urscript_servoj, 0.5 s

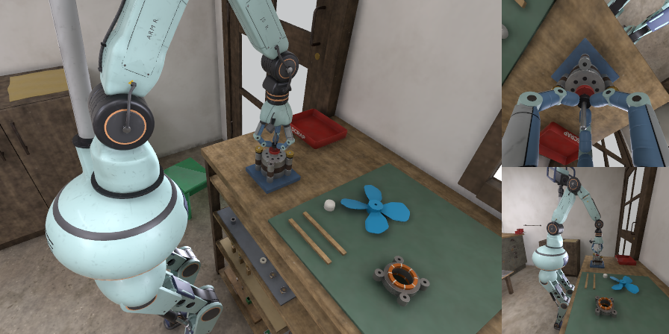R joints 4 17 126 1 30 -109, 371 -31 123, 1 0 -100, -24 97 -1, 17, tips 0 -18 133, 13 8 132, -14 8 133. Torso joints 282. Base. Camera -101 -642 666, 42 65 -63, 85 -53 1
servoj([0.0772, 0.2936, 2.1936, 0.0122, 0.5169, -1.9036])
rq_move(224)
set_thumb([0.000, -0.018, 0.133])
set_index([0.013, 0.008, 0.132])
set_middle([-0.014, 0.008, 0.133])
set_torso([0.282])
set_base([0.000, 0.000, 0.0000])

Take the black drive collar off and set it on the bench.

servoj([0.0778, 0.2594, 2.1890, 0.0121, 0.5555, -1.9039])
rq_move(253)
set_thumb([0.000, -0.014, 0.129])
set_index([0.007, 0.004, 0.128])
set_middle([-0.007, 0.005, 0.128])
